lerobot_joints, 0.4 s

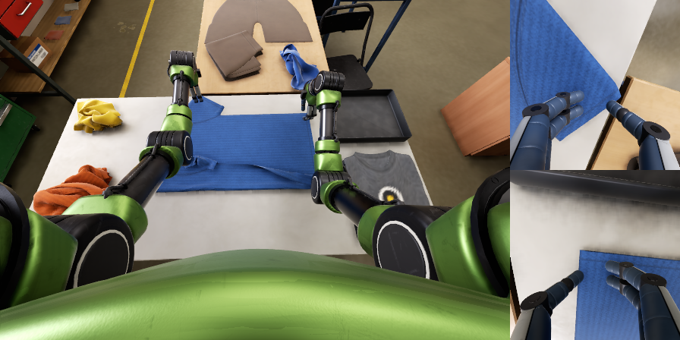R joints 4 25 86 11 -72 164, 677 -241 40, 0 1 -100, -98 -21 0, 31, tips 0 -25 146, 12 23 147, -12 23 147. L joints 1 45 52 -8 -58 -167, 788 250 40, 0 0 -100, 98 21 0, 32, tips 0 25 145, 12 -24 146, -12 -24 147. Torso joints 559. Base. Head -1 66. Camera 94 -1 740, 40 -1 -92, -2 -100 0
{"right_j1.pos": 4.0, "right_j2.pos": 25.0, "right_j3.pos": 86.2, "right_j4.pos": 11.2, "right_j5.pos": -72.5, "right_j6.pos": 164.3, "right_grip.pos": 25, "right_thumb_x.pos": 0.0, "right_thumb_y.pos": -24.8, "right_thumb_z.pos": 145.5, "right_index_x.pos": 11.5, "right_index_y.pos": 23.3, "right_index_z.pos": 146.7, "right_middle_x.pos": -11.5, "right_middle_y.pos": 23.4, "right_middle_z.pos": 146.6, "left_j1.pos": 1.4, "left_j2.pos": 44.8, "left_j3.pos": 52.2, "left_j4.pos": -8.1, "left_j5.pos": -57.5, "left_j6.pos": -167.2, "left_grip.pos": 25, "left_thumb_x.pos": 0.0, "left_thumb_y.pos": 24.9, "left_thumb_z.pos": 145.3, "left_index_x.pos": 11.5, "left_index_y.pos": -23.8, "left_index_z.pos": 146.3, "left_middle_x.pos": -11.5, "left_middle_y.pos": -23.8, "left_middle_z.pos": 146.6, "t1.pos": 558.5, "forward.pos": 0.0, "left.pos": 0.0, "turn_left.pos": 0.0, "pan.pos": -1.3, "tilt.pos": 66.2}

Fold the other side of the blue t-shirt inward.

{"right_j1.pos": 3.8, "right_j2.pos": 26.3, "right_j3.pos": 80.8, "right_j4.pos": 11.4, "right_j5.pos": -68.3, "right_j6.pos": 163.7, "right_grip.pos": 25, "right_thumb_x.pos": 0.0, "right_thumb_y.pos": -24.7, "right_thumb_z.pos": 145.8, "right_index_x.pos": 11.5, "right_index_y.pos": 23.6, "right_index_z.pos": 146.8, "right_middle_x.pos": -11.5, "right_middle_y.pos": 23.7, "right_middle_z.pos": 146.7, "left_j1.pos": 1.4, "left_j2.pos": 45.7, "left_j3.pos": 47.1, "left_j4.pos": -8.5, "left_j5.pos": -53.3, "left_j6.pos": -166.6, "left_grip.pos": 25, "left_thumb_x.pos": 0.0, "left_thumb_y.pos": 24.5, "left_thumb_z.pos": 145.3, "left_index_x.pos": 11.5, "left_index_y.pos": -23.6, "left_index_z.pos": 146.1, "left_middle_x.pos": -11.5, "left_middle_y.pos": -23.7, "left_middle_z.pos": 146.4, "t1.pos": 558.5, "forward.pos": 0.1, "left.pos": 0.0, "turn_left.pos": 0.0, "pan.pos": -1.3, "tilt.pos": 66.2}
